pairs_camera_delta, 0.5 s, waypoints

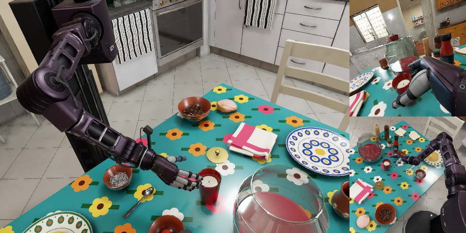R 48 154 699, 85 14 51, 40 45 -80, 81, tips 13 -10 103, 18 89 104, 3 90 105, -11 90 102, -23 87 86. Camera 693, -8 -78 -62

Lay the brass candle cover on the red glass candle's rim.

position x=+30 y=-46 z=+33 rotation rx=-21.1 ry=-27.3 rz=-8.0 thumb thumb_x=+0 thumb_y=-1 thumb_z=+0 index index_x=+0 index_y=+1 index_z=+0 middle middle_x=+0 middle_y=+1 middle_z=+0 ring ring_x=+0 ring_y=+0 ring_z=+0 little little_x=+0 little_y=+0 little_z=+0
